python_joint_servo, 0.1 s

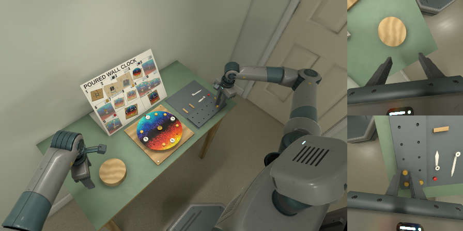R joints 72 78 -79 113 -96 85 -37, 484 -485 30, 0 0 -100, 95 -30 0, 25. L joints 106 49 -102 106 -81 87 -61, 586 285 155, 0 0 -100, -90 44 0, 80. Torso joints 651. Base. Camera 198 318 980, 35 -47 -81, -73 -68 8
right.servo_j([1.262, 1.357, -1.387, 1.974, -1.679, 1.487, -0.653])
right.gripper.move(0.025)
left.servo_j([1.844, 0.862, -1.787, 1.851, -1.405, 1.512, -1.057])
left.gripper.move(0.080)
torso.move(0.651)
base.move(0.000, 0.000, 0.000)

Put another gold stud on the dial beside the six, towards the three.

right.servo_j([1.243, 1.353, -1.406, 1.967, -1.699, 1.453, -0.653])
